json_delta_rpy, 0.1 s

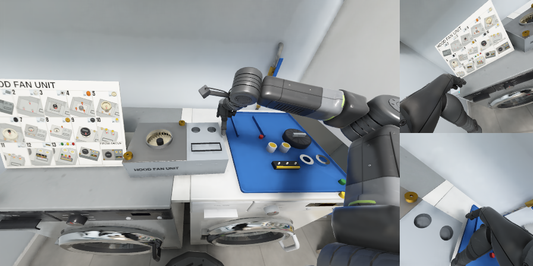R 509 -272 120, 1 1 -100, 94 -34 1, 96, tips 15 -12 123, 23 102 125, 7 106 125, -10 40 66, -21 39 60. L 331 421 204, 0 0 -100, -100 9 0, 96, tips 15 12 123, 21 -106 124, 4 -106 125, -13 -107 122, -28 -104 102. Base. Head -20 35. Camera 141 -29 446, 69 -28 -67, -34 -94 5

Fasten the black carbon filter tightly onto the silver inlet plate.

{"right": {"position": {"x": -6.0, "y": -23.1, "z": -2.6}, "rotation": {"roll": -0.3, "pitch": 0.1, "yaw": -0.5}}, "left": {"position": {"x": -0.1, "y": -0.3, "z": 0.2}}}
